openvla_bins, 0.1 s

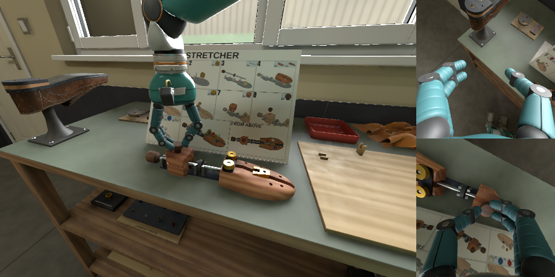R -68 7 366, 0 89 45, -99 6 -11, 15, tips 0 -16 145, 12 15 146, -12 17 146. L -395 -127 231, -23 43 87, 93 -17 33, 69, tips 0 44 145, 12 -43 147, -12 -43 147. Base. Head -7 28. Camera 254, 0 -89 -46

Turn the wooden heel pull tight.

128 128 128 128 128 128 1 128 120 133 128 133 131 128 134 131 128 128 128 128 128 128 141 128 128 128 128 128 128 128 128 128 128 128 128 128 128
